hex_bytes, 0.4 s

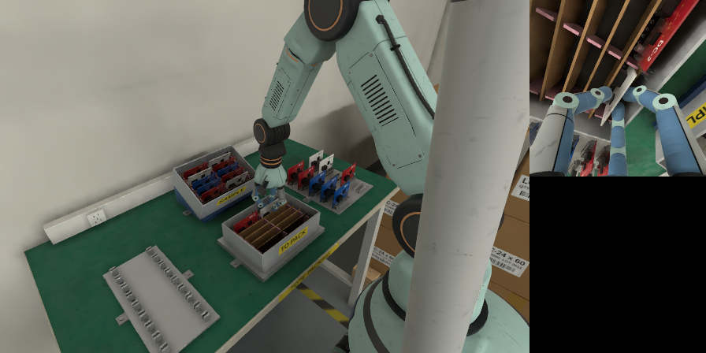R 9 558 701, -2 100 2, -70 -3 72, 15, tips 0 -17 146, 13 8 146, -12 8 146. Base. Camera 627, -1 54 84, 100 1 0

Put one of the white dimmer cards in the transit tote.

7F8804759800800800D9080080080081B80380F7D8804800800800800
